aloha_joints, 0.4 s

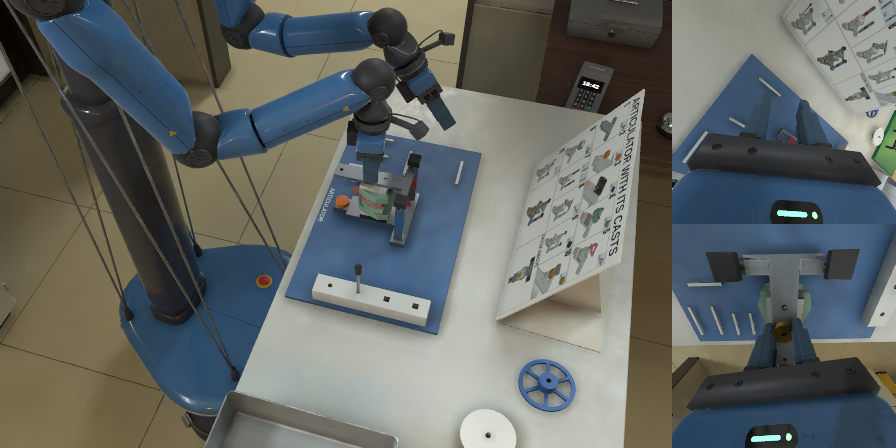R joints -35 17 92 0 -108 -160, 450 47 143, 0 0 -100, 26 -96 0, 25. L joints 1 -3 112 0 -75 -142, 540 220 163, 57 0 -82, 51 -79 35, 38. Torso joints 834. Base. Camera 769 -832 1157, -26 56 -78, 92 39 -2
[0.009, -0.046, 1.960, 0.002, -1.302, -2.484, 0.40, -0.619, 0.293, 1.599, -0.005, -1.893, -2.790, 0.27, 0.834, 0.000, 0.000, 0.000]

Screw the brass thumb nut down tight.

[0.009, -0.046, 1.960, 0.002, -1.302, -2.485, 0.40, -0.619, 0.295, 1.596, -0.004, -1.893, -2.355, 0.21, 0.834, 0.000, 0.000, 0.000]
